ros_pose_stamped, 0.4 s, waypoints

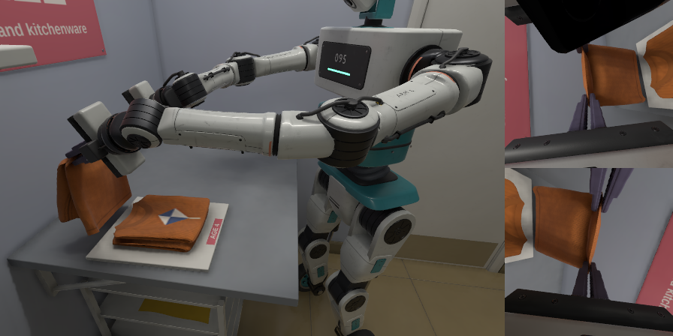R 737 -89 251, 77 -44 -47, 44 -18 88, 6. L 790 36 251, 63 -64 -44, -43 18 -88, 7. Base. Camera 590 619 503, -28 -83 -49, -95 31 1
right_pose: {position: {x: 0.7373, y: -0.0892, z: 0.2508}, orientation: {x: 0.727, y: 0.454, z: 0.243, w: 0.455}}
right_gripper: {position: 0.0061}
left_pose: {position: {x: 0.7895, y: 0.0355, z: 0.2513}, orientation: {x: -0.393, y: 0.751, z: -0.508, w: 0.154}}
left_gripper: {position: 0.0070}
base: {forward: 0.0000, left: 0.0000, turn_left: 0.000}

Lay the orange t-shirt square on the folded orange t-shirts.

right_pose: {position: {x: 0.6169, y: -0.0416, z: 0.1585}, orientation: {x: 0.738, y: 0.461, z: 0.231, w: 0.437}}
right_gripper: {position: 0.0059}
left_pose: {position: {x: 0.6689, y: 0.0853, z: 0.1592}, orientation: {x: -0.403, y: 0.760, z: -0.490, w: 0.140}}
left_gripper: {position: 0.0062}
base: {forward: 0.0000, left: -0.0001, turn_left: 0.000}
